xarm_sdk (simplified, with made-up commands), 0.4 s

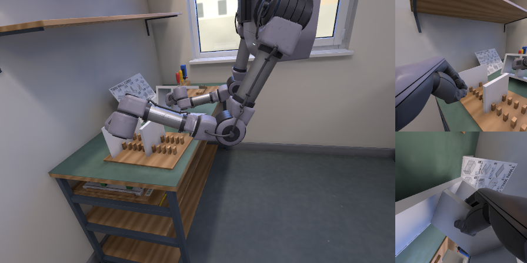R 474 -501 917, -19 -85 -49, 98 -14 -14, 10, tips 17 37 123, 22 63 126, 5 60 126, -12 57 122, -30 56 110. L 583 98 1057, -3 -66 -75, -76 50 -42, 0, tips 14 -38 123, 20 -48 125, 5 -50 124, -11 -51 122, -37 -88 109. Base. Camera 262 863 1417, 6 -88 -47, -99 -1 -11
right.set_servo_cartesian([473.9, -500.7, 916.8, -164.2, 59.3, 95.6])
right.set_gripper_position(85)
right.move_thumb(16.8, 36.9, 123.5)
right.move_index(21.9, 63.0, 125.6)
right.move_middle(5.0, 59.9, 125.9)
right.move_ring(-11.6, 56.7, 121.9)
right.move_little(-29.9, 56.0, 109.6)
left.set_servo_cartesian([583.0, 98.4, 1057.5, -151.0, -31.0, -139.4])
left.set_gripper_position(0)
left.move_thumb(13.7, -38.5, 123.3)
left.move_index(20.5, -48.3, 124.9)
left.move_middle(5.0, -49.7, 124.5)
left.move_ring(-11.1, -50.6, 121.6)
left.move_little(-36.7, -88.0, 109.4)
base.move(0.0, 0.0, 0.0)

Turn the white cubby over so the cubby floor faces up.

right.set_servo_cartesian([479.8, -483.1, 941.5, -171.1, 45.3, 90.0])
right.set_gripper_position(0)
right.move_thumb(18.9, 70.9, 105.4)
right.move_index(19.8, 40.8, 117.1)
right.move_middle(5.0, 47.7, 120.1)
right.move_ring(-10.7, 50.2, 119.1)
right.move_little(-30.1, 56.0, 109.7)
left.set_servo_cartesian([583.8, 98.2, 1057.4, -151.0, -30.9, -139.3])
left.move_thumb(14.6, -42.1, 122.4)
left.move_index(20.5, -50.9, 124.8)
left.move_middle(5.0, -48.7, 124.6)
left.move_ring(-11.5, -50.5, 121.6)
left.move_little(-37.0, -88.3, 109.3)
